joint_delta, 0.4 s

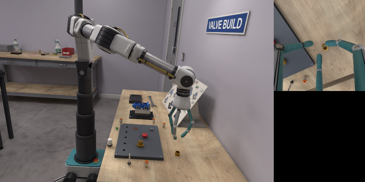R joints 81 58 -108 48 -76 68 -133, 585 -540 966, 0 0 -100, 52 -85 0, 36, tips 0 -25 200, 21 12 199, -21 12 200. Torso joints 541. Base. Camera 370 -1333 1431, 1 95 -31, 100 1 6

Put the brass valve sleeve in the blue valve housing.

R513504495528485502527501t500500499i500500500m500500500 B510489499
